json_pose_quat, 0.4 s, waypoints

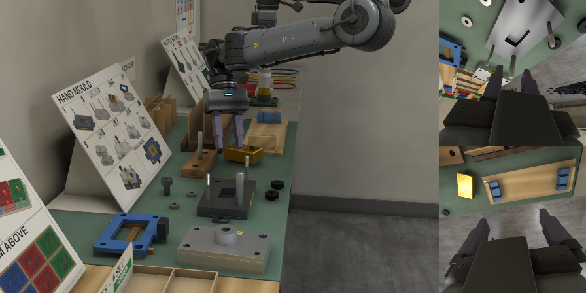R 250 -199 284, 0 0 -100, 0 -100 0, 94. L 300 256 142, -15 42 -90, -92 -38 -3, 36. Base. Camera 148 1473 536, 13 -94 -31, -99 -14 1
{"right": {"position": [0.250, -0.199, 0.284], "rotation": [0.000, 1.000, 0.000, 0.000], "gripper": 0.094}, "left": {"position": [0.300, 0.256, 0.142], "rotation": [0.138, -0.811, 0.539, 0.182], "gripper": 0.036}, "base": [0.000, 0.000, 0.000]}

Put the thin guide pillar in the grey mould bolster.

{"left": {"position": [0.358, 0.139, 0.142], "rotation": [0.061, -0.917, 0.387, 0.075]}}
